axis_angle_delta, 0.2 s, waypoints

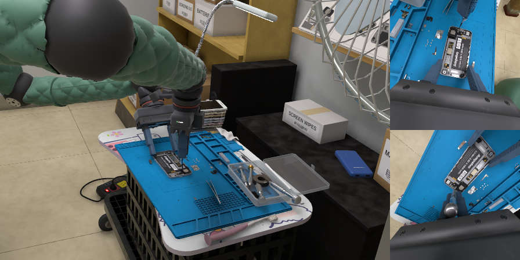R 771 0 73, 0 0 -100, 33 94 0, 10. L 729 104 24, 22 -64 -74, -94 -33 0, 57. Base. Camera 645 -1005 618, 14 89 -43, 99 -12 6

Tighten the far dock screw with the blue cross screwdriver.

right position: 0.0 -0.2 0.0; rotation: 0.01 -0.01 1.00 27.0; gripper: 0.0
left position: 0.0 0.0 -0.2; rotation: 0.89 0.13 0.43 0.2; gripper: 5.7
base: 0.0 0.0 0.0
